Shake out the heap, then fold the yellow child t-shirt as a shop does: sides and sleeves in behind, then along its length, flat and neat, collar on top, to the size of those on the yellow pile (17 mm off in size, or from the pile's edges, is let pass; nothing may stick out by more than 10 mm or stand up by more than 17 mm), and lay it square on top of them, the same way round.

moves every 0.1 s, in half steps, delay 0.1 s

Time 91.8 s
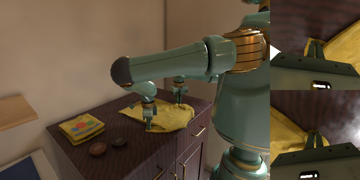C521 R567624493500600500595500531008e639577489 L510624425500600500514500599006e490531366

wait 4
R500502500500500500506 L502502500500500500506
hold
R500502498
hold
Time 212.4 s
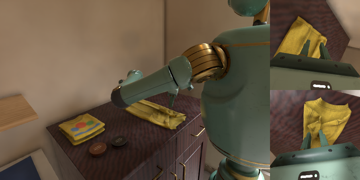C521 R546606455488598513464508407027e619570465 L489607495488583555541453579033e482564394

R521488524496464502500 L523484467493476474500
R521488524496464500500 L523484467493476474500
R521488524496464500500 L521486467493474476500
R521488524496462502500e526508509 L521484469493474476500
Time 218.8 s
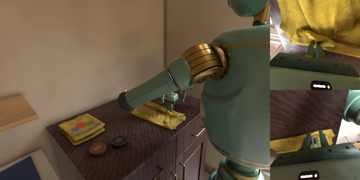C521 R563609473480596481570500428027e641581468 L547620462519597518430500572004e488571398

L500500500500500500497
hold
hold
hold
L500490496502500498500
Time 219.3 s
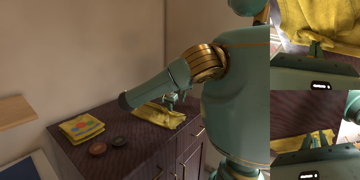C521 R563609473480596481570500428027e641581468 L547620462519597518430500572003e488571398

L496480494506500496500
L494476494506500496500
R500500496 L492476492506500494500
R494504492 L486480488508500492500
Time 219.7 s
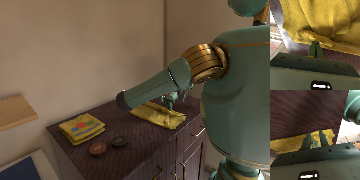C521 R563609473480596481570500428027e641581468 L546616461521595521431500572003e486569396

R486508488 L480482482512500488500
R480510484 L473484479514500486500
R482510484 L473484479512500488500
R490508490 L484490486508500492500
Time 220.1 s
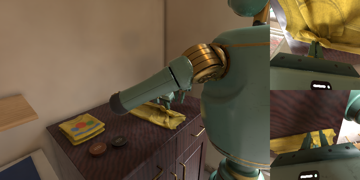C521 R560611470480596481570500428027e639582467 L541612457529591529430500572003e482567386

L496496496
hold
hold
hold
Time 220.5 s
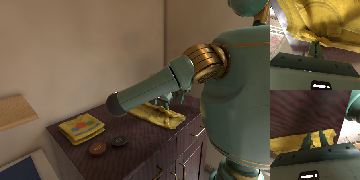C521 R559611469480596481570500428027e637583466 L540612456532590531430500572003e480565381

hold
R486508486496500504500 L502500500502500498500
R469518475492500508500 L502502500506500494500
R461524469490500510500 L500504500508500492500
R463522471492500510500 L500502500508500494500
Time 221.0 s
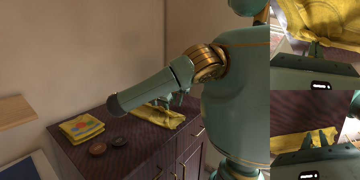C521 R555614466477595477570500428027e636584463 L540612456534588533430500572003e480565379

R475526479494500506500 L500504500504500496500
R486530486 L502504500504500496500
R490530492e493514476 L502504500504500496500
R490528492 L500502498504500496500
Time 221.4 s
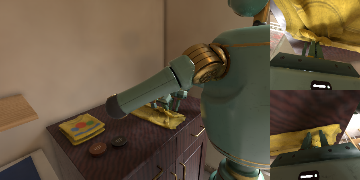C521 R550620462474593473570499428027e633587458 L540613456537586536431500572003e480566377

R496518494 L500502498
hold
hold
R500500500
